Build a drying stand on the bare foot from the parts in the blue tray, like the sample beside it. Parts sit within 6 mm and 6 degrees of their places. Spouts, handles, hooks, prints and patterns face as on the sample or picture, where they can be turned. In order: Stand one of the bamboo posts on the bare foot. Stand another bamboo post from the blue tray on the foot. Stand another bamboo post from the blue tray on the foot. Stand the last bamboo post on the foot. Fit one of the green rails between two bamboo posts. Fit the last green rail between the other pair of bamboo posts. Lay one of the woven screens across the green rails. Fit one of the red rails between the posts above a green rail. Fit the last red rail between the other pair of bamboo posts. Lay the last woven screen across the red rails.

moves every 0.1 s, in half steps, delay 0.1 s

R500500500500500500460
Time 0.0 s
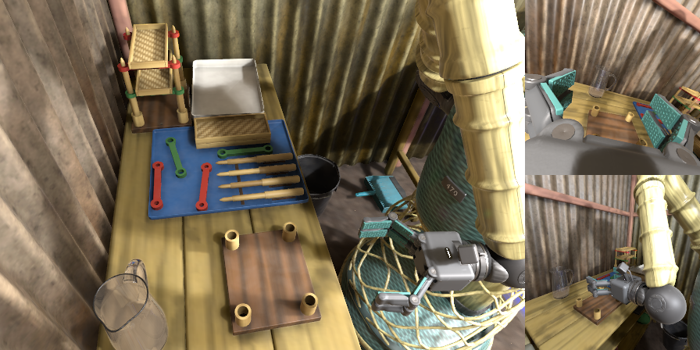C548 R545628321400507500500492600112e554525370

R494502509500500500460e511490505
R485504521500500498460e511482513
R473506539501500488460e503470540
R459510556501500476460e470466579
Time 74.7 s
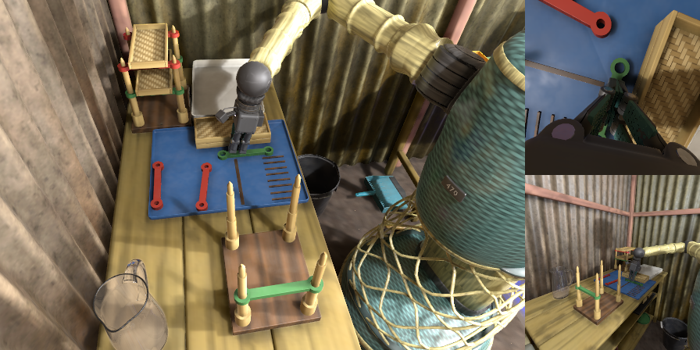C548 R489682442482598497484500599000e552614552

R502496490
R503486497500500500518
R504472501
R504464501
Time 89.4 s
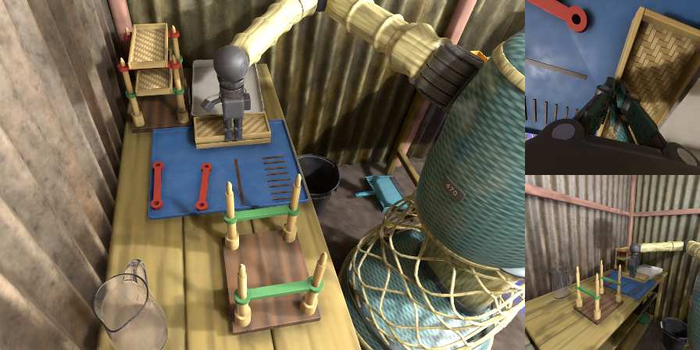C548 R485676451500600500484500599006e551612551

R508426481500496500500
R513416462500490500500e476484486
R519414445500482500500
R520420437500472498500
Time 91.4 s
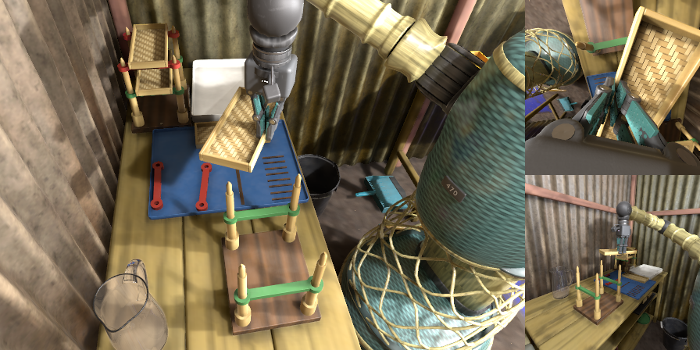C548 R507614386500600500404500527006e514576506

R529478418498464500500e470472424
R530482414500464500500e469474417
R530486411500464500500e469478409
R532494405500470500500e470480405
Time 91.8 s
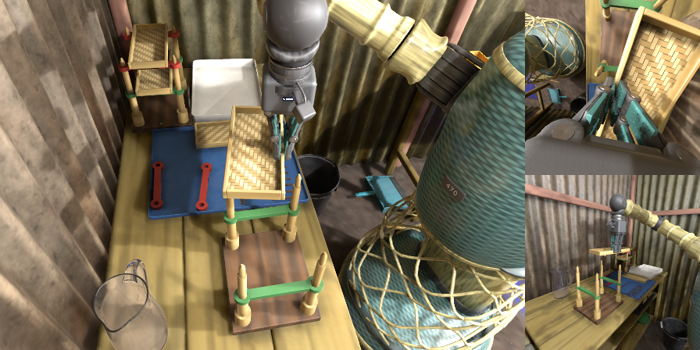C548 R513610367500600500400500499006e507569489

R532504405498476500500e474484404
R527520418498484502500e479494421
R521534441498492502500
R511534472
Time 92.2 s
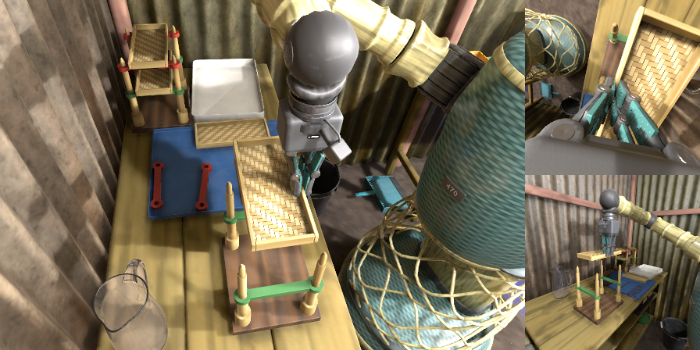C548 R520612349500600500401500483006e501566468

R502526492
R500514500
R500506502500500500500
hold
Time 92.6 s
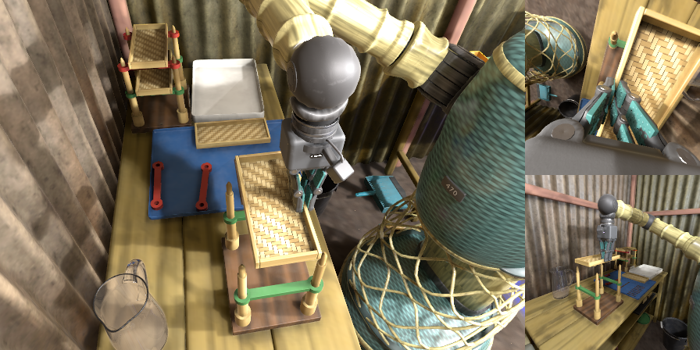C548 R520617346500600499402500483006e499567465

hold
R502498500
hold
hold
hold
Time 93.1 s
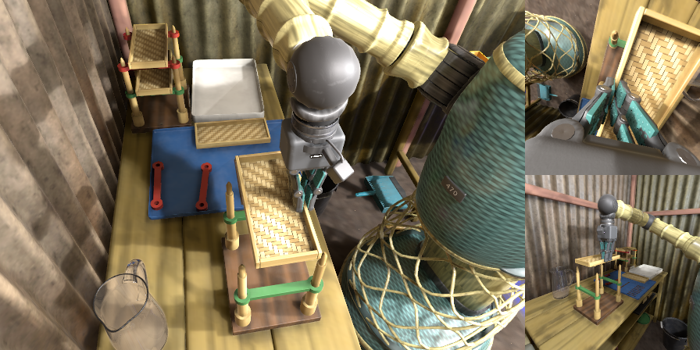C548 R520617347500600500402500483006e499568465

R501512496
R504530493
R504552493
R502568492498500500500
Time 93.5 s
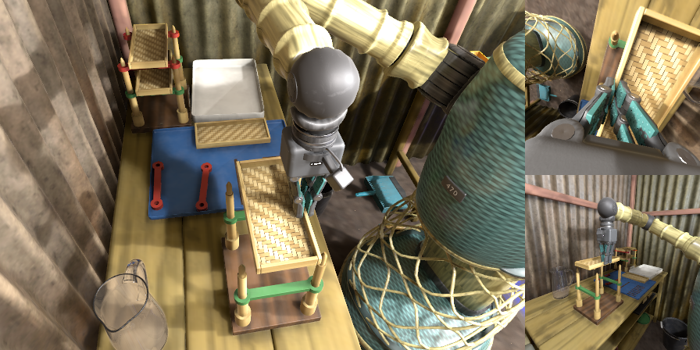C548 R521622346500600500402500483006e499569464

R501578496e484542496
R500580500e484544496
R500576500
R502568498
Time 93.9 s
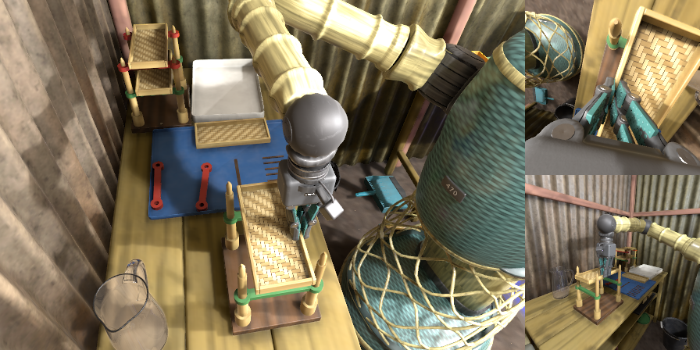C548 R521637345501600499402500483006e496576463

R502552500
R500536500
R500524500
R500518498
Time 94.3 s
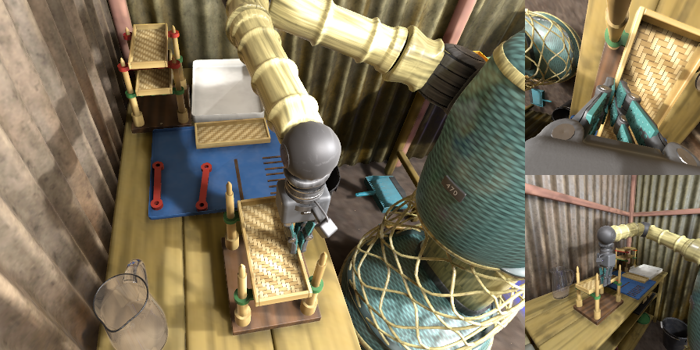C548 R521649345500600499402500482006e494581462

hold
hold
hold
R500500500508502500500
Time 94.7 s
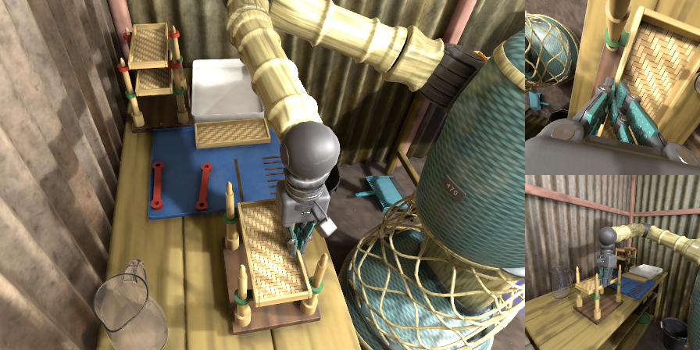C548 R521650345500600496402500482006e494583464

R500492500
R502486498506500499500
R502484498
R500488500
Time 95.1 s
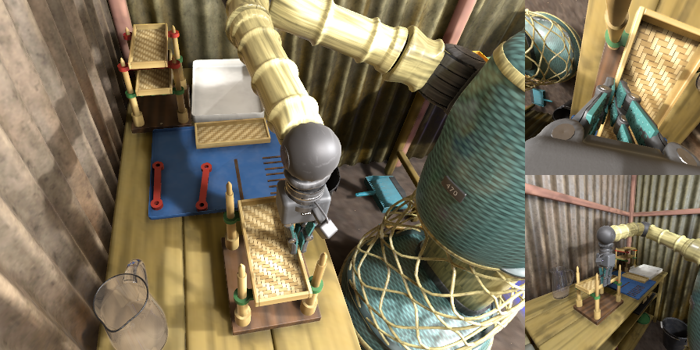C548 R521648345501600500402501483006e494581462

R500494500
R500496500
Re498508500
hold
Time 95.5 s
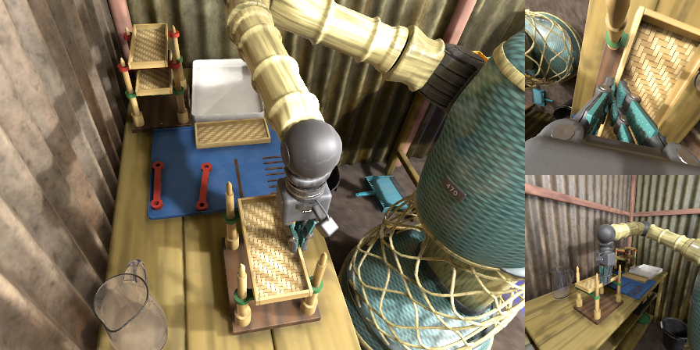C548 R521647345501600500401501483006e494580462

hold
R500508500
R502516502502500500500
R500520502
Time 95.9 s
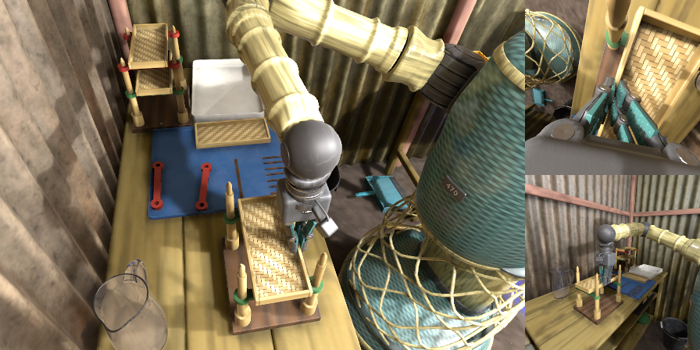C548 R521648345501600500401501483006e494582462

R500516500
hold
R500512500
hold
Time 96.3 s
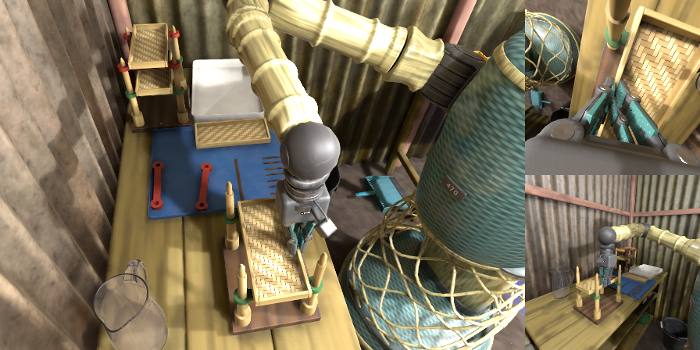C548 R521650345501600498402500483006e494583463

hold
R502502500
R502492500
R502488498
R500484498
